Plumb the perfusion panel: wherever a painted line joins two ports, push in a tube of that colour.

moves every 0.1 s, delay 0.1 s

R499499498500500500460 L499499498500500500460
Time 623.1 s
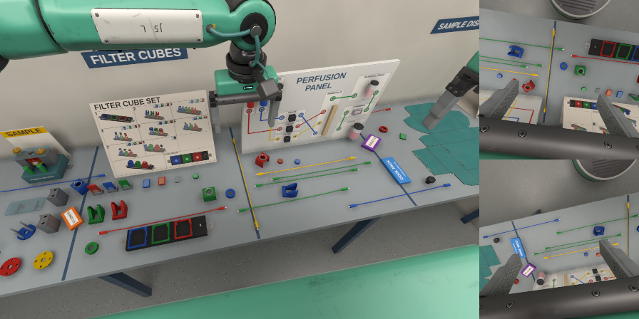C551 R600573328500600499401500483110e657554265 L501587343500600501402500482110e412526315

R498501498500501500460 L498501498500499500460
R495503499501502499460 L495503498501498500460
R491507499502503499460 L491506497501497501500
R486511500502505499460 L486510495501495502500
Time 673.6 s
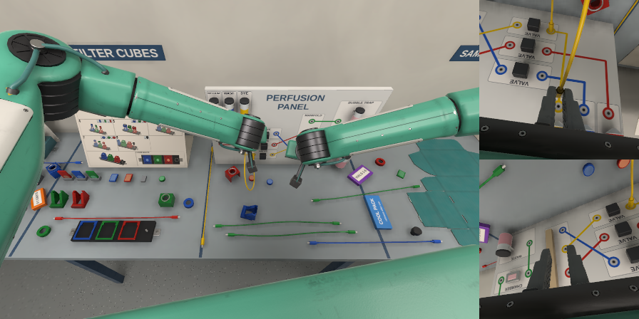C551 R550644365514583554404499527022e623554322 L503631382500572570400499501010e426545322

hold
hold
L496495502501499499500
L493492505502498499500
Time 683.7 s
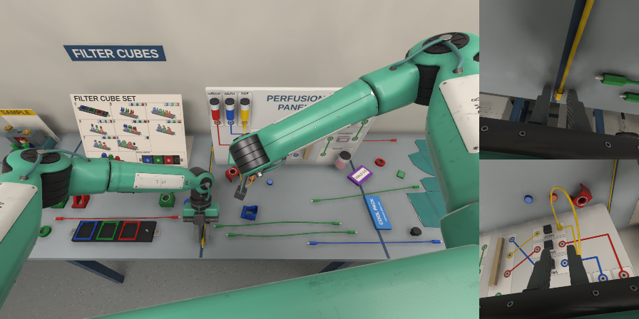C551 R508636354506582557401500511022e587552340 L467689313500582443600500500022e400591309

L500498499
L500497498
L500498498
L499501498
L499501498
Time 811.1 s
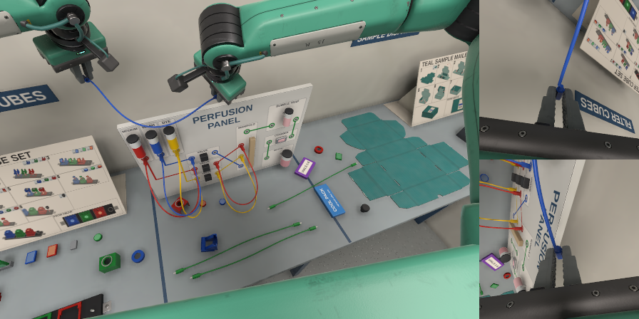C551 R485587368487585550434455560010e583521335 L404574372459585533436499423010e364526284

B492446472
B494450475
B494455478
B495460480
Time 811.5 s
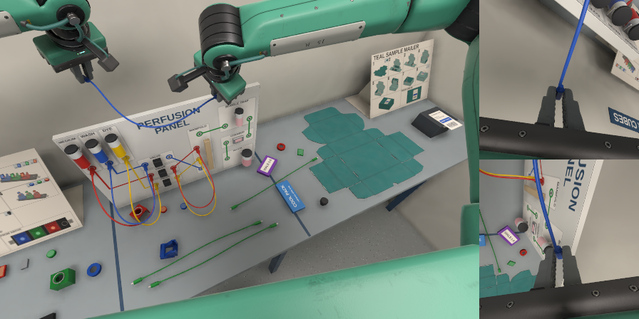C551 R485587368487585550434454560010e583521335 L404574372459585533436499423010e364526284

B495466482
B497471485
R498499498 B497477488
B498483492
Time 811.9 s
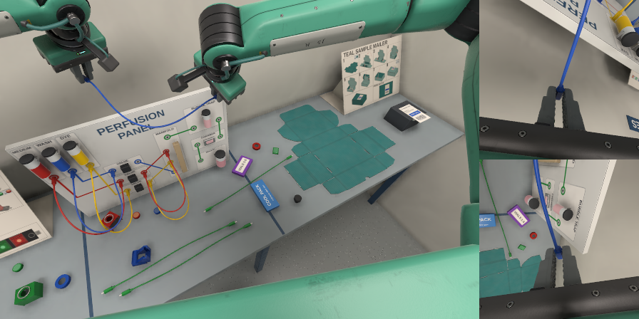C551 R485587368486585550434454560010e583521335 L404574372459585533436499423010e364526284

B498489494
hold
hold
hold
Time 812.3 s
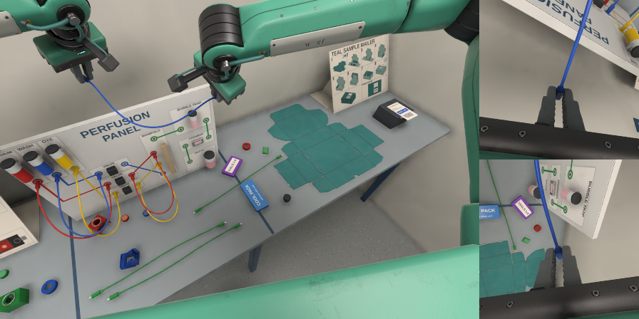C551 R485587368487585550434455560010e583521335 L404574372459585533436499423010e364526284

hold
hold
hold
hold
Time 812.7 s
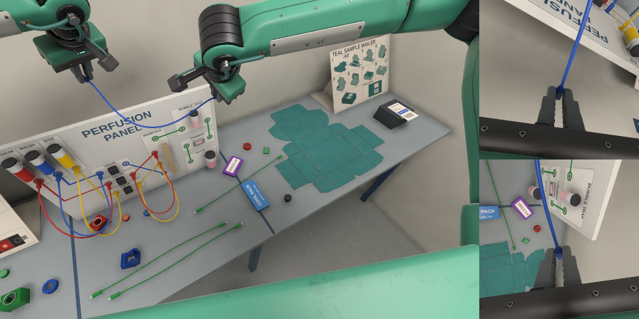C551 R485587368487586550434455560010e584521335 L404574372459585533436500423010e364526284

hold
hold
R498504498501499501500 L501502496
R496511497501497502500 L502506492500501500500
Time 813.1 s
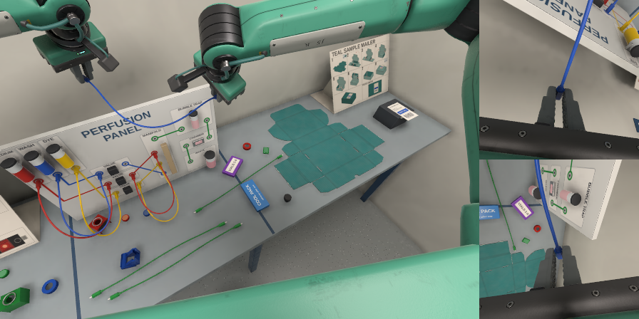C551 R485587368486585550434454559010e584522335 L404575372459585533436500423010e364526284

R492521495502494503500 L502511486500502500500
R489529494503492504500 L502516481500503500500
R486536492503490505500 L503520477500504500500
R484540491504489506500 L503522476500504500500
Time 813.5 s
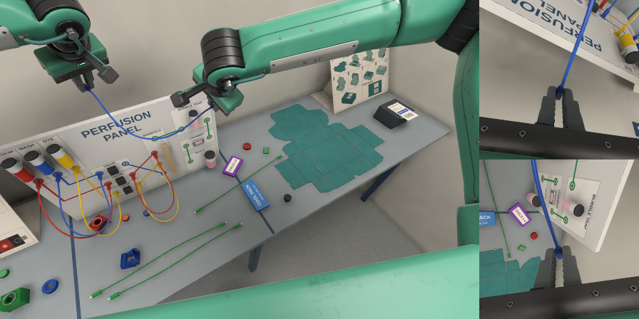C551 R480599365476583551431449551010e583530338 L405581365460585535433500426010e360529280

R484540491504489506500 L503522475500504500500
R485540491504489506500e497530507 L504522476500504500500
R485538492503489506500 L504522476499504500500
R485537491503490506500 L503521477499504500500
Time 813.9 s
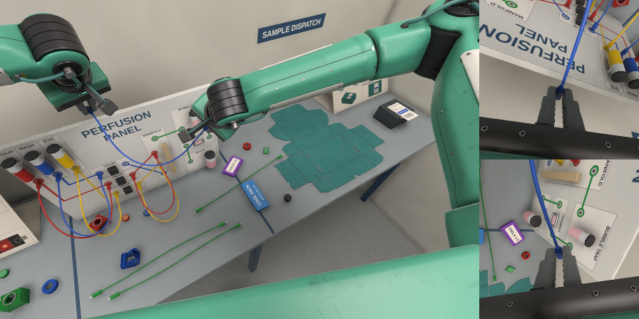C551 R474614362463578551429441538010e582543341 L406590356462585537429500429010e356533276

R486537491503490505500 L503520477500504500500
R486537491504490505500 L503521477500504500500
R486537492504490505500 L504521477500504500500
R487536491503490506500e498536500 L504520477500503500500e494507493
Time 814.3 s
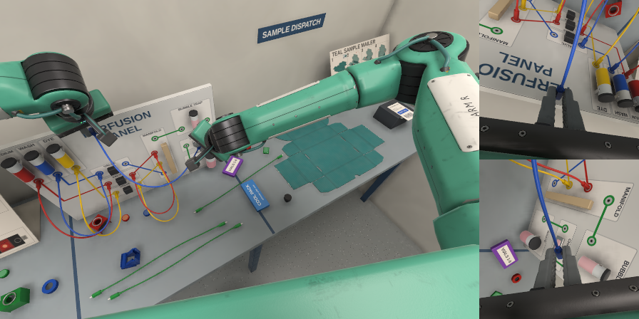C551 R468630359450572548429434525010e581558342 L407599347465585539425499434010e352538271

R489532492503491505500 L503517480500503500500
R491526493503493504500 L503514483500503500500
R493518495502495503500 L502510487
R496512496501496502500 L502506492500501500500
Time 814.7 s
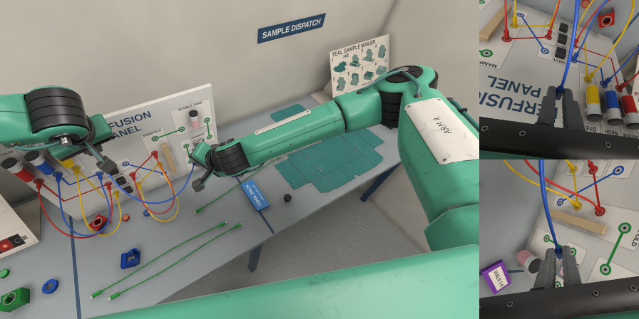C551 R462644356439566544431428513010e580570341 L408607339466585541422500437010e350541268

R498507498 L502503495
R499505499500499501500 L501502496
R499503498501499501500 L501502496500501500500
R499503498501498501500 L501502496
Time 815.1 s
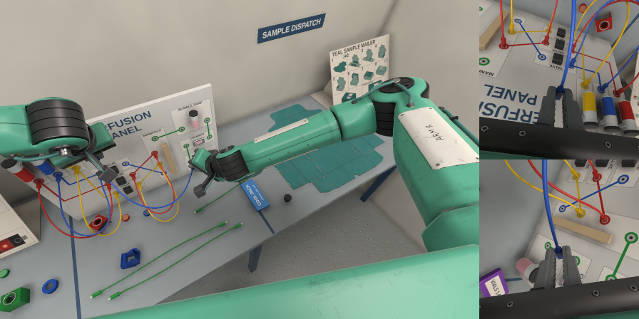C551 R461647356437565543432427511010e580574341 L408609338467585541422500438010e349541267

R499503498 L501501496
R500504498500499501500 L502501496
R499505498501499501500 L502502496
R498506498501498501500 L502503495500501500500
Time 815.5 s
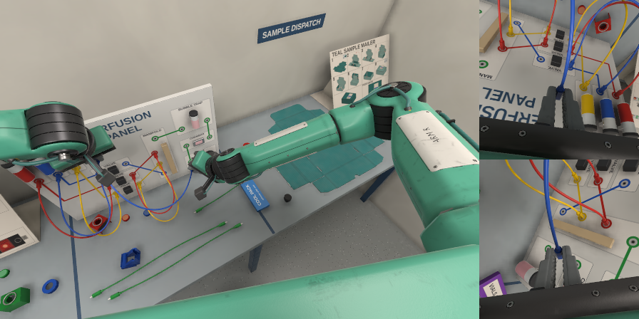C551 R460649355436564542433426509010e580576341 L408610336467585541421500438010e349542267

R496511496501497502500e505529492 L502506492
R494516494501495502500e512552483 L502509489500502500500
R493524493502494503500e514568473 L503513485500503500500
R491529494503492504500e509568468 L503515481500503500500
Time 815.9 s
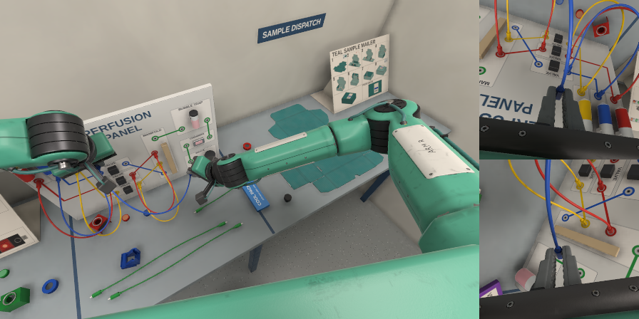C551 R458654354432562539434425504010e584594334 L408613333468585542420500440010e348544265

R489532493503491505500e502559469 L503517480500503500500
R486530494503491505500e495544475 L503519479500503500500
R482525498503491505500e488531483 L503519480500504500500
R480521502503491505500e483521490 L502518480500504500500
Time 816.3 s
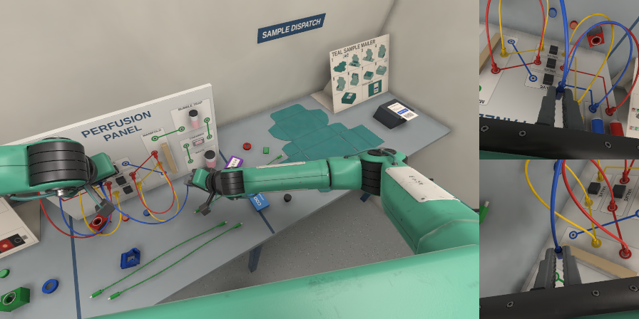C551 R451668352422555531440420491010e583614324 L409622324471585544417500445010e345548262

R478515507503491505500e479511497 L501517482500503500500
R476510510503492505500e474502504 L500515486500503500500
R476508511503492504500e471493510 L496513492500503500500
R478506511503493504500e470487514 L492510498
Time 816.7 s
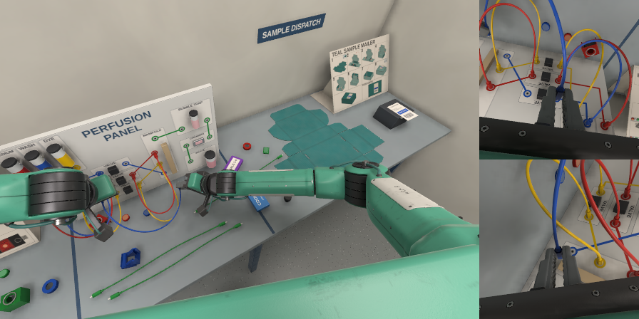C551 R442673355416548524447417482010e573616324 L409628319472585545414500448010e344552258

R481504512502494503500e472483515 L490507504500502500500
R485502511501496502500 L489504507
R491500510501498501500 L491502506
R495499506 L494501504
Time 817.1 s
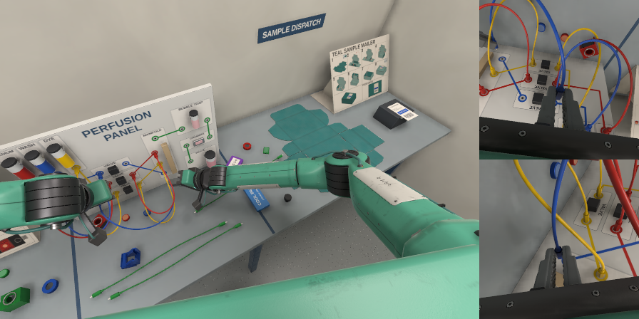C551 R434675360412544519452415476010e563610329 L404632321474585546413500450010e342553254

R498499502
hold
hold
hold
